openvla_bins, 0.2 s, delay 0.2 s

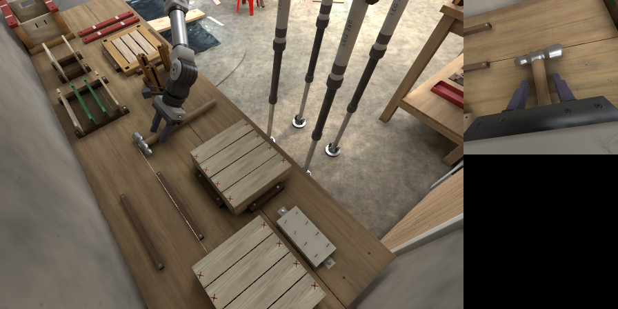R -243 -68 858, -46 77 44, -63 -63 46, 50. Base. Camera 686, -7 -54 -84

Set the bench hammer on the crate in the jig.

128 128 128 128 128 128 22 128 128 128
